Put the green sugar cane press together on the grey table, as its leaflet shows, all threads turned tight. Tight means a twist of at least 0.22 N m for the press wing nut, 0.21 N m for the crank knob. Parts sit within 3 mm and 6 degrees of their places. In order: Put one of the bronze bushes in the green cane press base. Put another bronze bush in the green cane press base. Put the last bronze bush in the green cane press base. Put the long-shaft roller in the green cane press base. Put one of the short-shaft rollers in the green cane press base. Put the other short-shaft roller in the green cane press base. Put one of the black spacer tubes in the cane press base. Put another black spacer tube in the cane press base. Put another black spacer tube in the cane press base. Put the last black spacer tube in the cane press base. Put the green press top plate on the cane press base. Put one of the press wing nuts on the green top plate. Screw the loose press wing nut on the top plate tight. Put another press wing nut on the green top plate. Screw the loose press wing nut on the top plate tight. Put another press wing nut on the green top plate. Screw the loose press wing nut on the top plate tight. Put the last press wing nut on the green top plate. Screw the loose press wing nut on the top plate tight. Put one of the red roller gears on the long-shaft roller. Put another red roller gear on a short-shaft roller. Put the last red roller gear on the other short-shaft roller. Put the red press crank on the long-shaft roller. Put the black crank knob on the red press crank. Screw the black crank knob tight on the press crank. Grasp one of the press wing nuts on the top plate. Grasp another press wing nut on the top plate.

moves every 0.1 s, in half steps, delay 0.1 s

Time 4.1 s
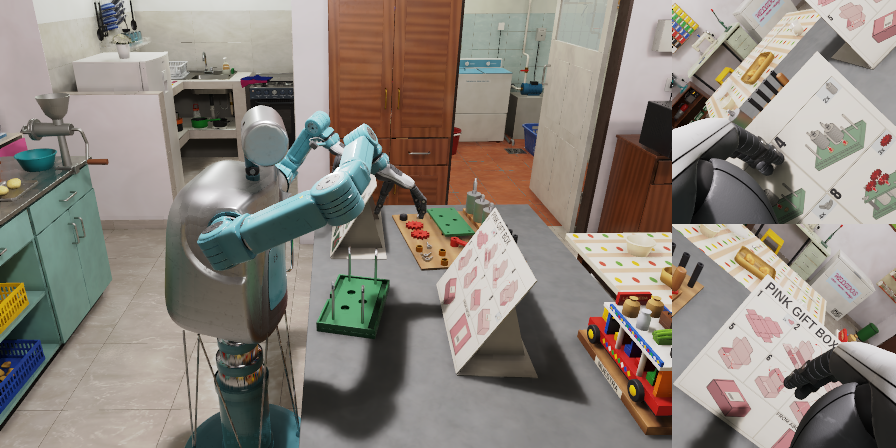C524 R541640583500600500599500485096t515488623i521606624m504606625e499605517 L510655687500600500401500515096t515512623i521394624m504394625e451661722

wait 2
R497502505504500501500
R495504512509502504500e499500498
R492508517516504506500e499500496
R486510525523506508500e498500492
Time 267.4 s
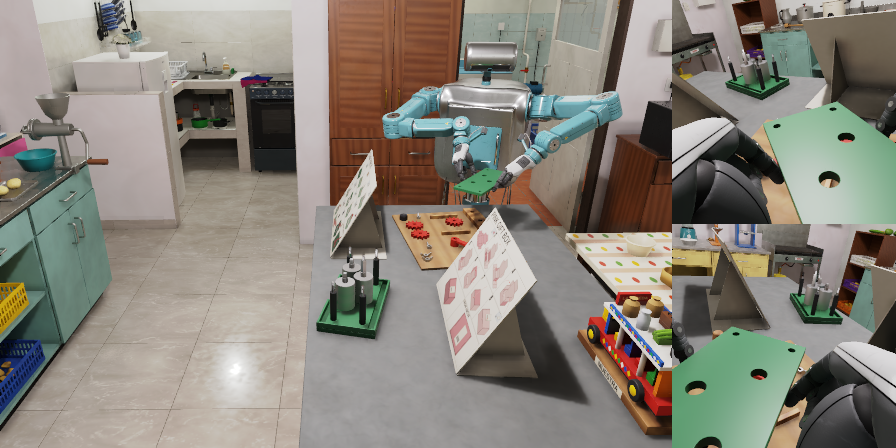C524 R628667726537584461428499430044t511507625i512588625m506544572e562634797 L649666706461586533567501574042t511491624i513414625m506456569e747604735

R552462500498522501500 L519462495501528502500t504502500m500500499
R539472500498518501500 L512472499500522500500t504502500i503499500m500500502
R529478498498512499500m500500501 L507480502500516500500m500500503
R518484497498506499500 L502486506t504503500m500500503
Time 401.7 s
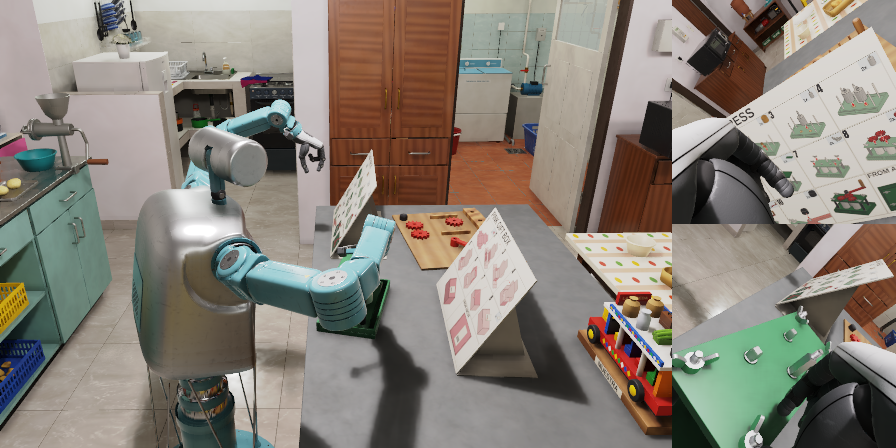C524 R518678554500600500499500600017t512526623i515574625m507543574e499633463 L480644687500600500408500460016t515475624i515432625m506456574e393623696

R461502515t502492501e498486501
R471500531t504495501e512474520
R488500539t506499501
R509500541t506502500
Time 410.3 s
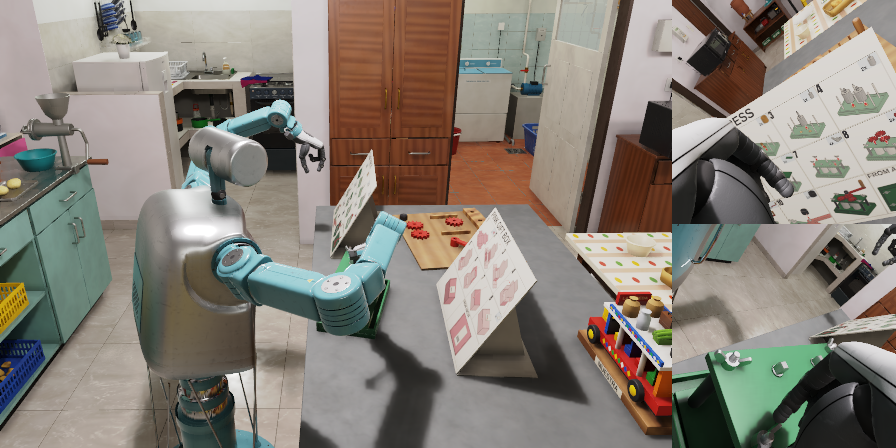C524 R516675551499600501469499595014t514526625i515567625m507543573e500636464 L480643686500600501408500460016t515475624i515432625m506456574e393623696

R569458502498526501500e509476516
R592468502499528498500t500498500i500501500e515476525
R604474502499530498500t500493500i500507500e519478530
R606476502499530498500t500488500i500512500
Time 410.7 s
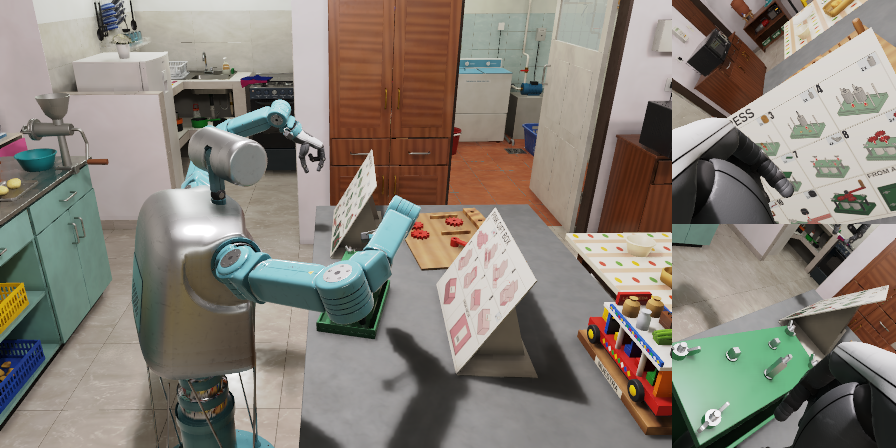C524 R529666552499600500486500599016t516525624i515569625m507543574e502631467 L480643686500600501408500460016t515475624i515432625m506456574e393623696

R609476503499522498500t500485500i500515500
R606476502499512498500
R604476502499508498500
R602476503499508498500e533480576
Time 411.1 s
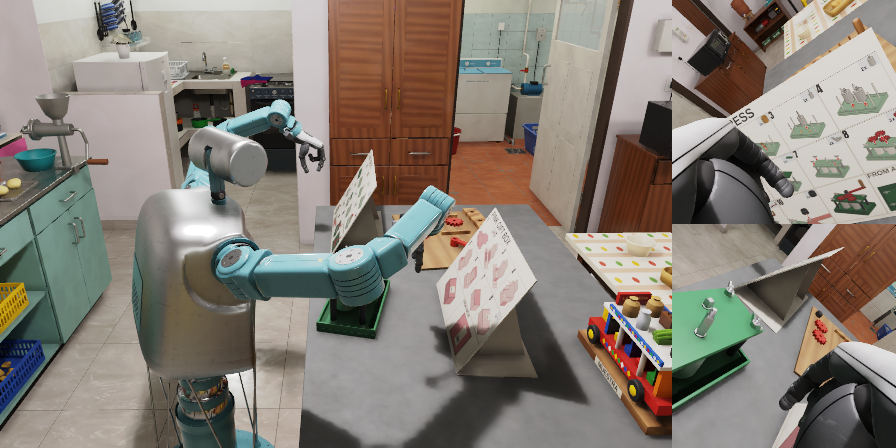C524 R552661552499600500502500600038t516511625i515583626m507543574e508628477 L480643686500600501408500460016t515475624i515432625m506456574e393623696

R590480504499506498500
R573484503499504498500
R552490500499504498500
R534494501
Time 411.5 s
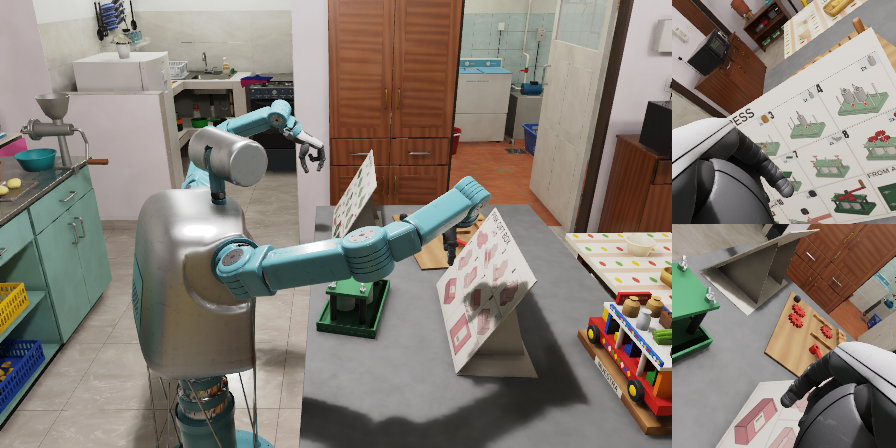C524 R572656553499600500506500600041t516508624i515585625m507543574e515625494 L480643686500600501408500460016t515475624i515432625m506456574e393623696

R517496502
hold
hold
hold
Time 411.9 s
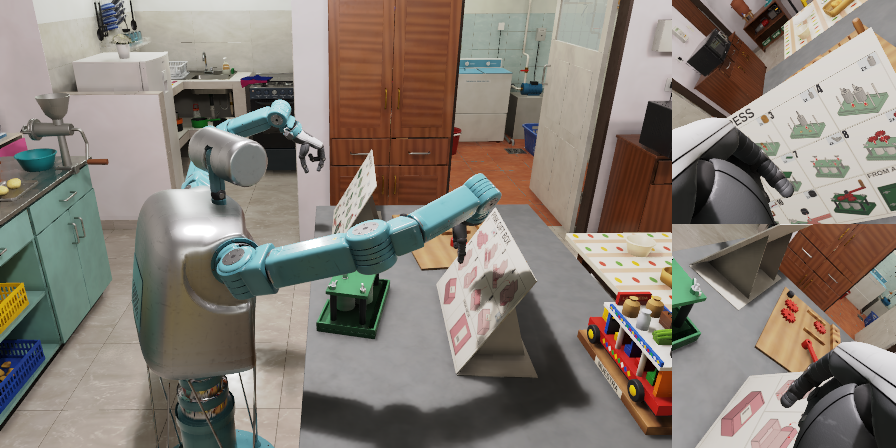C524 R576655553500600500507500600041t516508624i515585625m507543574e516625500 L480643686500600501408500460016t515475624i515432625m506456574e393623696

B504503505
B511511515
B520520526
B528529537
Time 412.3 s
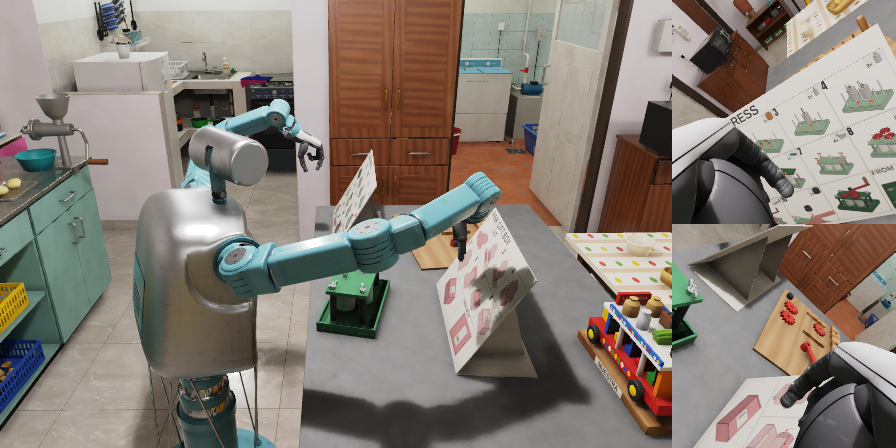C524 R577655558500600500505500600041t516508624i515585625m507543574e519625504 L478643690500600501409501458016t515475624i515432625m506456574e391623699

B534536546
B538541553
B541544557
B542545559
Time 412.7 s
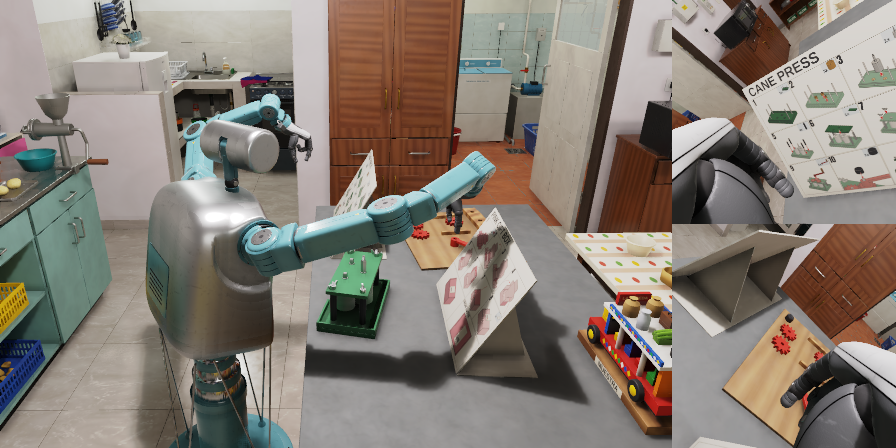C524 R582655603500600500492500600041t516508624i515585625m507543574e532625541 L466643720500600501416500446016t515475624i515432625m506456574e379623716

R500500500 B541544558
B539541554
B535537548
B529531540
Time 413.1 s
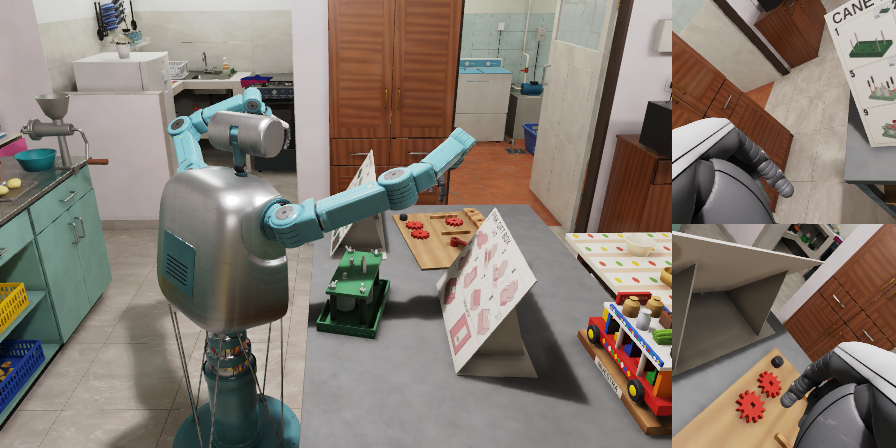C524 R579655661500600500474500597041t516508624i515585625m507543574e541625591 L445644756500600500427500432016t515475624i515432625m506456574e359623736

B521523531
B513514519
B505505507
hold
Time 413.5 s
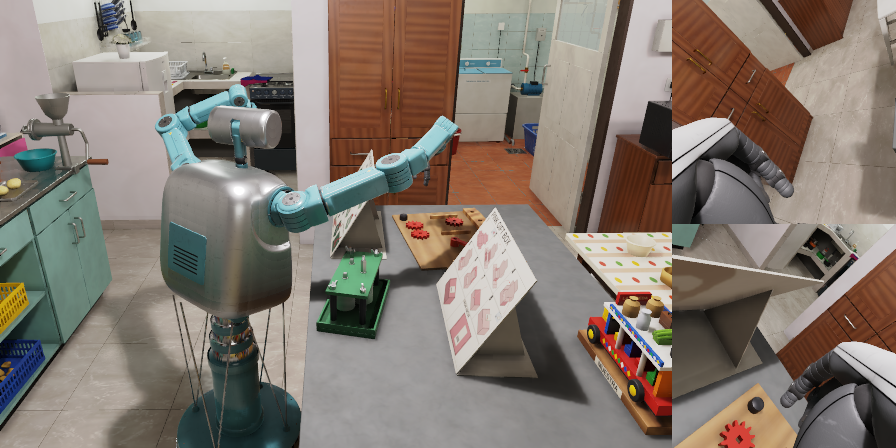C524 R573655693500600499464501593041t516508624i515585625m507543574e541625619 L429644773500600500434500425016t515475624i515432625m506456574e346623745

hold
hold
hold
hold
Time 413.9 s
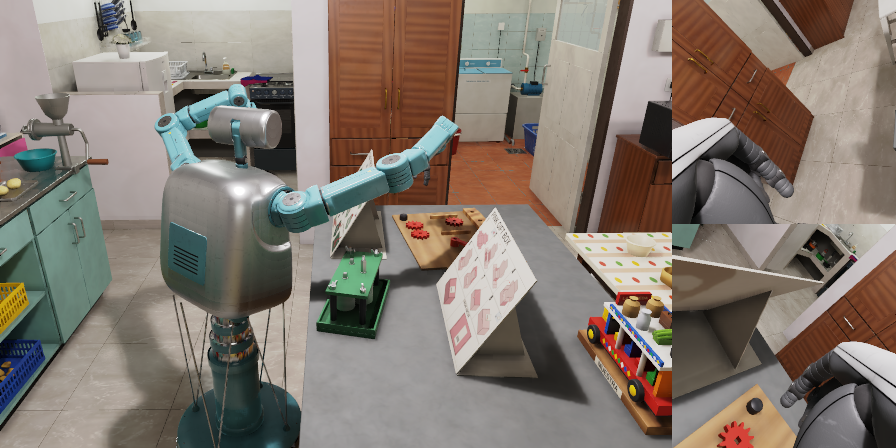C524 R573655692500600500465500594041t516508624i515585625m507543574e542625618 L430643773500600501434500425016t515475624i515432625m506456574e347623745

hold
R502516499
R503534503
R505554503
